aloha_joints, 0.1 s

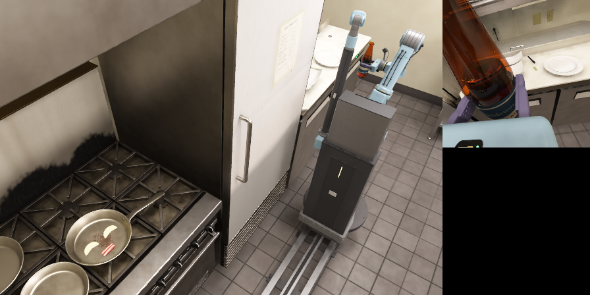R joints 11 25 14 131 61 99 -6, 441 197 252, 4 100 -1, 100 -4 1, 58. Torso joints 512. Base. Camera -1714 -264 1435, 58 42 -70, 60 -80 1
[0.190, 0.435, 0.244, 2.282, 1.056, 1.727, -0.104, 0.81, 0.512, 0.000, 0.000, 0.000]

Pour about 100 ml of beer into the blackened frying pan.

[0.190, 0.433, 0.244, 2.283, 1.056, 1.729, -0.099, 0.67, 0.513, -0.006, 0.000, 0.000]
